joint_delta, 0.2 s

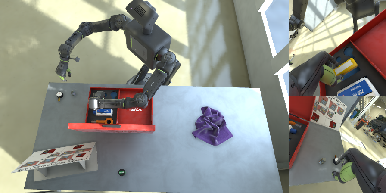R joints 54 50 -40 96 61 -71 15, 571 -262 966, 4 6 -100, 95 31 6, 16, tips 15 25 124, 15 68 125, 7 44 74, -10 40 66, -22 39 60. L joints 79 15 -86 62 114 -86 -91, 488 27 891, 4 4 -100, 71 70 6, 15, tips 15 -26 124, 15 -67 125, 6 -45 63, -10 -43 56, -22 -42 51. Torso joints 413. Base. Camera 674 622 2278, -29 -27 -92, -72 69 2

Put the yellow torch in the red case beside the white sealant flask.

R500500500500500500500499t500500500i500500500m499500499l500500499 L507501492518478513510485t502479494i504521493m500500500r500500500l500500500 B500500500
